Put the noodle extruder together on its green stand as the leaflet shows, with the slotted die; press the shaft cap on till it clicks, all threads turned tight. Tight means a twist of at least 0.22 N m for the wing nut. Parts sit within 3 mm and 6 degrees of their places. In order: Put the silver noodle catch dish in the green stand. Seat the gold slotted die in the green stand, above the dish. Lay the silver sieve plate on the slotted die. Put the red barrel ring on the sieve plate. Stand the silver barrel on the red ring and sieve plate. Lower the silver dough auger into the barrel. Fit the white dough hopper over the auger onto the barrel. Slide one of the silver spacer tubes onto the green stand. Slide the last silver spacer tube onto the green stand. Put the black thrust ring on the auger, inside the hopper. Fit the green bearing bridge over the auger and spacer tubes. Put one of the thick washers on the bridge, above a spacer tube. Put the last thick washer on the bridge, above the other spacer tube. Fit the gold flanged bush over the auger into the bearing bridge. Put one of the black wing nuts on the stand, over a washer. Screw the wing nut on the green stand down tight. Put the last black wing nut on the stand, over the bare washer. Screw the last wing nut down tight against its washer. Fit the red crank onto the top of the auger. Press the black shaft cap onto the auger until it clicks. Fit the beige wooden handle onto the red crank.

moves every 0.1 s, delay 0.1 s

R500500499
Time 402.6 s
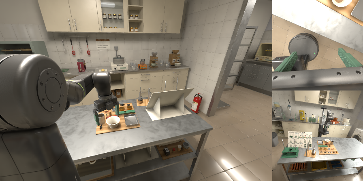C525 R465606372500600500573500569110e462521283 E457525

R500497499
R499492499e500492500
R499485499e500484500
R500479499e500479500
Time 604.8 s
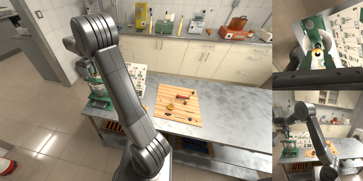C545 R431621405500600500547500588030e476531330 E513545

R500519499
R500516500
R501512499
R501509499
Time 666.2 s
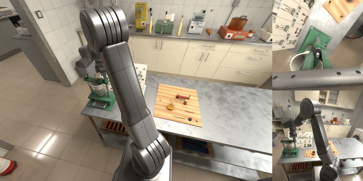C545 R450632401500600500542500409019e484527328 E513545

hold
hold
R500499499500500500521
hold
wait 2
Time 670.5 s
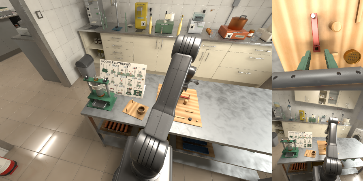C545 R597677412495600501475500403036e556555360 E513545

hold
R498499500
hold
R498499499
hold
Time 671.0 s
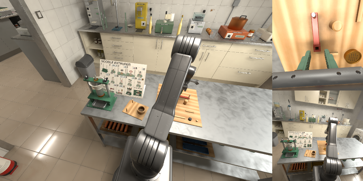C545 R596677412495600501475500403036e555555360 E513545

hold
hold
R499505500
R499513500501501501500
R499520500
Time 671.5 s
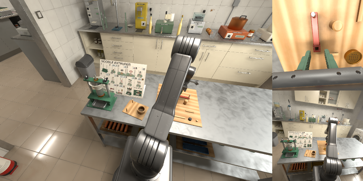C545 R596680412494600502475500403036e556556361 E513545

R500522500
R500520500
R499516500500501500500
R499508499
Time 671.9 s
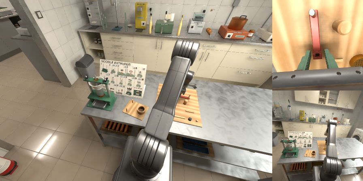C545 R596689412494600502474500403036e558562364 E513545

R499502499500500500500
hold
R500499499500500500464
hold
hold
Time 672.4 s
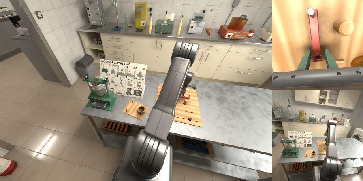C545 R596690412493600502474500403036e558562364 E513545

hold
hold
hold
hold
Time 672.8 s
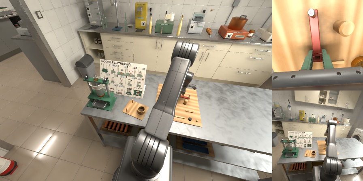C545 R596690412493600502474500403022e558562364 E513545

hold
R499489500
R499477500
R497464499
R494456498
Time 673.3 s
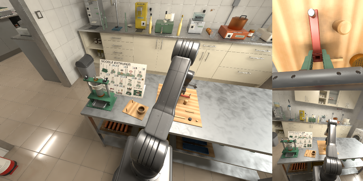C545 R596683412493600502474500403022e556557361 E513545

R485455499
R474460499
R462468498
R453474497500499499500
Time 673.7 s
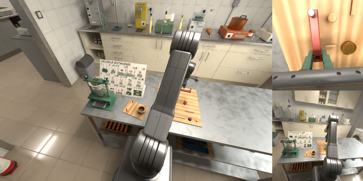C545 R588665412494600502474500403022e547544354 E513545

R446478497
R442479497
R440479496499500500500
R439479496
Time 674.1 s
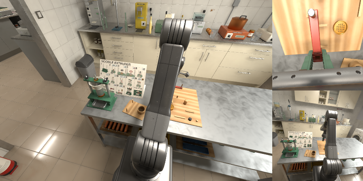C545 R564656411495600502475501403022e532535348 E513545

R439479497500499500500
R440479497500499499500
R440479496
R440480496
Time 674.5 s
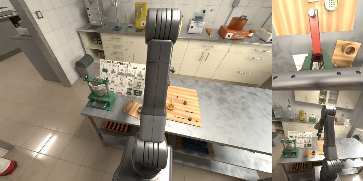C545 R538647410496600501475500403022e519528340 E513545

R441480496
R441479497500500500500
R441479497
R440479497499499500500
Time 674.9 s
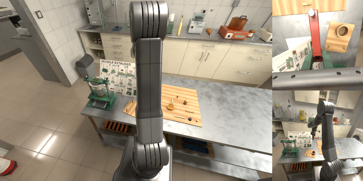C545 R512638409497600501475501403022e508524333 E513545

R440479497
R441479496500499500500
R441478496
R441479496500500500500
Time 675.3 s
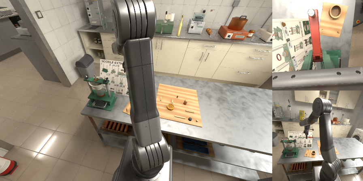C545 R486630408498600501477500403022e499523328 E513545

R441479497500500499500
R441479497
R441479496
R442480496499499500500
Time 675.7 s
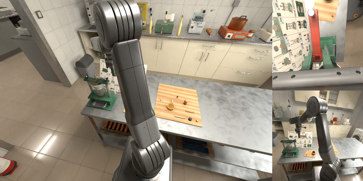C545 R460621407499600501477501403022e489525327 E513545

R444480497
R448481497
R460485497
R474490497500500500500
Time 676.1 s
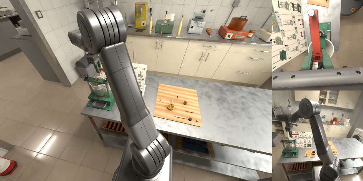C545 R436613406500600500477500403022e479529328 E513545

R488494498
R497498499
hold
hold
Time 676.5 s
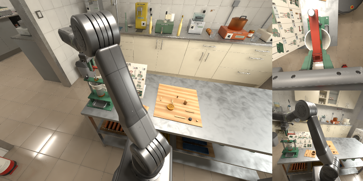C545 R431611406500600500477500403022e477530328 E513545

hold
hold
R502499499
R503499498
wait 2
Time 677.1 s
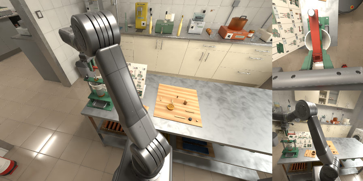C545 R431611405500600500477500403022e478530328 E513545

hold
R501509499500500499500
R501519499
R501521499500500499500
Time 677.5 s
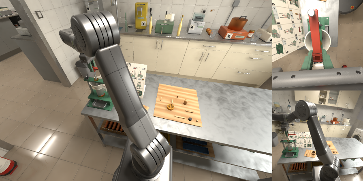C545 R431615405501600500477500403022e477531329 E513545

R501516499
R502513498
R501509498
R501504499
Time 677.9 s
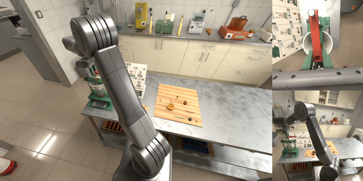C545 R432622405501600500477500403022e476532330 E513545

R501501499
hold
hold
R500505499
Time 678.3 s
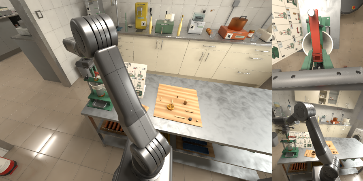C545 R432622405501600500477500403022e476532330 E513545

R500511499
R500512499
R500510499
R501508499
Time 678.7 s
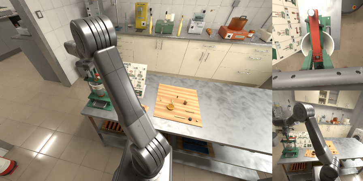C545 R431627405501600500477500403022e474533332 E513545

R501507499
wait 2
R501500499
hold
R501500499500500500510
hold
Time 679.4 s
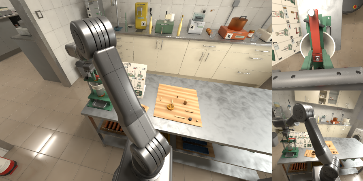C545 R431629405501600500477500403022e474534332 E513545

hold
hold
hold
hold
hold
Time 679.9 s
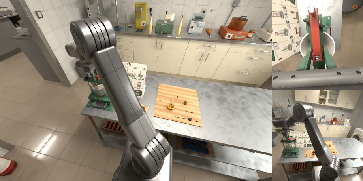C545 R431630405501600500477500403032e474534332 E513545

hold
R501488499
R501476499
R503463498
R507455497
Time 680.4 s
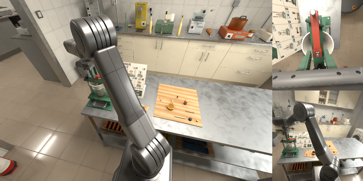C545 R432621405501600500477500403032e476531330 E513545

R518457494
R531466491500500500503
R545477487
R555485484
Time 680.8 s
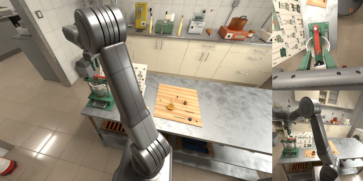C545 R444606402501600500477500403032e486524322 E513545

R561490483
R563491482500501500500
R563492482
R563493482
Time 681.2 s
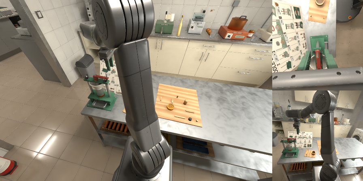C545 R470602395500600500477500403035e501516311 E513545

R564495482
R564498482
R564502482
R563506482
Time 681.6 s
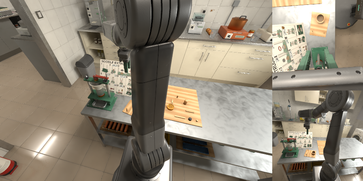C545 R498601387500600500477500403035e511513300 E513545

R562512482500501499500
R562516483
R561521484
R559526484
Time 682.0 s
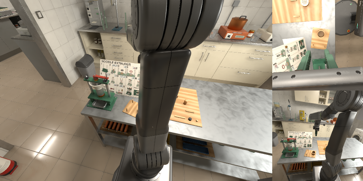C545 R525608380500600500476500403035e516512295 E513545

R556530485
R554533485
R552538486
R551541487500501500500
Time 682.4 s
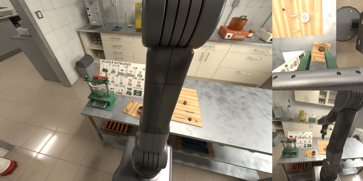C545 R548622373500600500476500403035e520513301 E513545

R550542487
R549542487
R548543487
R548543487
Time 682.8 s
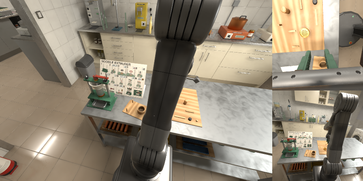C545 R569641367499600500475500403035e530517314 E513545

R549543487
R549543486
R549543487
R548543487
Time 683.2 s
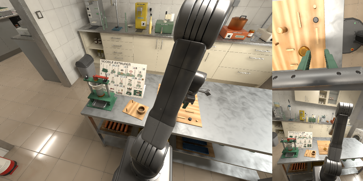C545 R590659361499600500475500403035e547526327 E513545

R543541488500501499500
R536539490
R522533494
R509526497
